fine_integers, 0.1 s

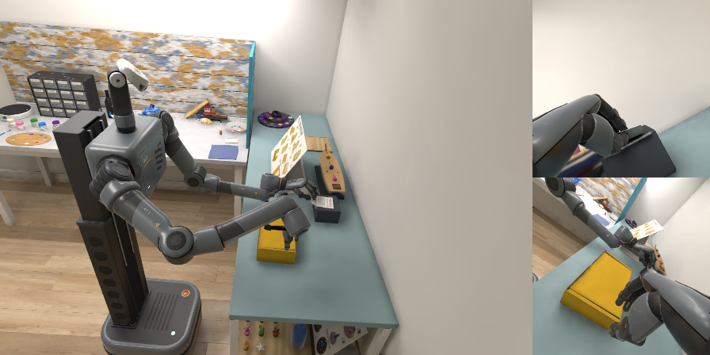R 652 -145 999, 0 0 -100, 9 100 0, 29, tips 17 24 124, 26 69 124, 6 70 125, -15 70 121. L 771 197 954, 76 -24 -60, -62 -3 -78, 0, tips 17 -44 121, 24 -55 124, 6 -58 123, -14 -60 120. Base. Camera 563 -974 1838, -1 83 -56, 100 6 7
65223,-14461,99900,-1450,-31371,-52,2908,1658,2401,12379,2557,6934,12431,560,6983,12460,-1461,6967,12098,77141,19683,95378,-16654,18184,-10693,0,1701,-4392,12134,2418,-5455,12393,560,-5829,12300,-1377,-6018,12016,0,0,0

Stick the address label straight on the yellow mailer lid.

65075,-14427,100034,-1449,-31402,-45,2907,1675,2437,12379,2520,6941,12427,560,6919,12455,-1426,6974,12093,76034,19670,98066,-16639,18131,-10798,0,1906,-5528,11673,2336,-4280,11886,560,-5532,12158,-1405,-6052,12031,-7,0,7
